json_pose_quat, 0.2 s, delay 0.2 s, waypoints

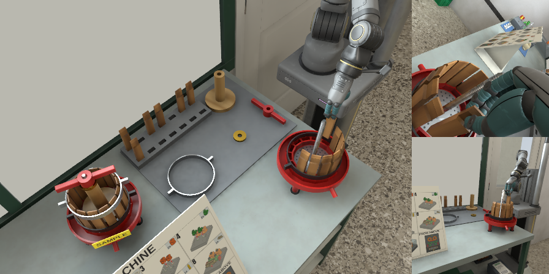R 344 223 223, 0 0 -100, 99 11 0, 2, tips 12 30 104, 20 45 105, 5 44 105. Base. Camera 1014 494 1024, -37 -46 -80, -73 69 -6
{"arm": {"position": [0.344, 0.223, 0.223], "rotation": [0.002, 0.667, 0.745, 0.000], "gripper": 0.002, "thumb": [0.012, 0.030, 0.104], "index": [0.020, 0.045, 0.105], "middle": [0.005, 0.044, 0.105]}, "base": [0.000, 0.000, 0.000]}

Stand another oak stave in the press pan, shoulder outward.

{"arm": {"position": [0.344, 0.226, 0.211], "rotation": [0.001, 0.680, 0.733, 0.000], "gripper": 0.000, "thumb": [0.014, 0.041, 0.101], "index": [0.019, 0.041, 0.103], "middle": [0.005, 0.039, 0.103]}}
